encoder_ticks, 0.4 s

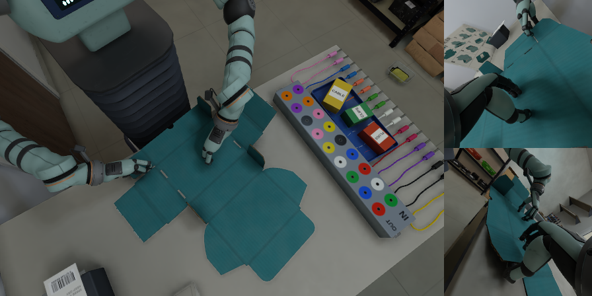R joints -4 34 -14 113 85 -64 -31, 346 -176 10, 15 25 -96, 48 83 29, 28, tips 13 11 91, 13 67 91, 5 36 63. L joints 35 24 -43 89 74 -73 -4, 438 23 14, 0 -1 -100, -34 94 -1, 36, tips 12 -17 104, 17 -65 105, 3 -67 105. Torso joints 344. Base. Camera 638 -114 697, -26 22 -94, 66 75 0
1998,2432,1888,3332,3015,1317,1700,28,13,11,91,13,67,91,5,36,63,2447,2319,1561,3066,2895,1222,2005,36,12,-17,104,17,-65,105,3,-67,105,344,0,0,2048

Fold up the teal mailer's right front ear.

2010,2436,1883,3394,3002,1311,1771,28,12,11,91,13,67,91,5,36,63,2440,2314,1557,3048,2887,1232,1989,43,13,-12,105,17,-67,106,3,-67,105,344,0,0,2048
